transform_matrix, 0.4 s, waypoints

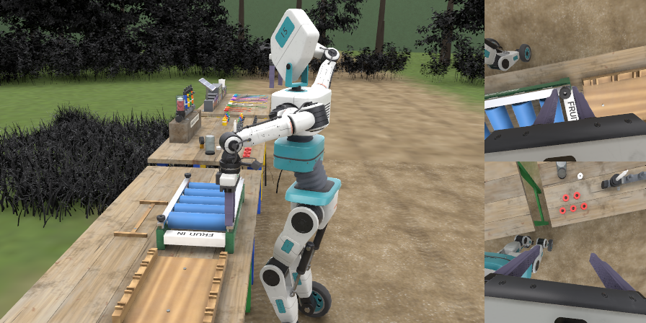R 309 -403 427, 0 0 -100, 0 -100 0, 128. L 65 689 120, 0 0 -100, -29 96 0, 37. Base. Camera -497 1870 721, 39 -87 -29, -91 -41 1
right matrix: 1.000 0.001 0.000 0.309 0.001 -1.000 0.001 -0.403 0.000 -0.001 -1.000 0.427; gripper: 0.128
left matrix: -0.956 -0.293 0.003 0.065 -0.293 0.956 0.001 0.689 -0.003 0.000 -1.000 0.120; gripper: 0.037
base: 0.000 0.000 0.000

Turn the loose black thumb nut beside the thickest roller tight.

right matrix: 1.000 0.001 -0.001 0.310 0.001 -1.000 0.000 -0.402 -0.001 0.000 -1.000 0.426
left matrix: -0.957 -0.291 0.004 0.065 -0.291 0.957 0.001 0.689 -0.004 -0.001 -1.000 0.120; gripper: 0.000
